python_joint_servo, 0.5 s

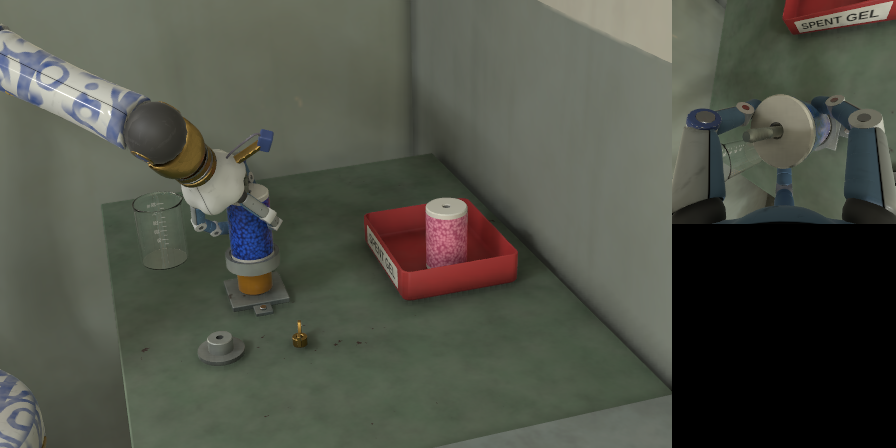R joints 92 -44 96 118 97 65 65, 491 318 129, 35 60 -72, -10 -74 -67, 62, tips 0 -35 145, 36 22 146, -34 20 146. Torso joints 462. Camera 600 -927 706, 1 90 -44, 100 -4 -5
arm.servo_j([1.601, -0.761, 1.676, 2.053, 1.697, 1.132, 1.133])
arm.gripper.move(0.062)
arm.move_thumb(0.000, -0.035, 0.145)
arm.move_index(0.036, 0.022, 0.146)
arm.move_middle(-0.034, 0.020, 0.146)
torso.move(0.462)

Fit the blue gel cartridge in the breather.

arm.servo_j([1.604, -0.764, 1.683, 2.056, 1.703, 1.129, 1.127])
arm.gripper.move(0.065)
arm.move_thumb(0.000, -0.037, 0.145)
arm.move_index(0.039, 0.021, 0.147)
arm.move_middle(-0.037, 0.019, 0.146)
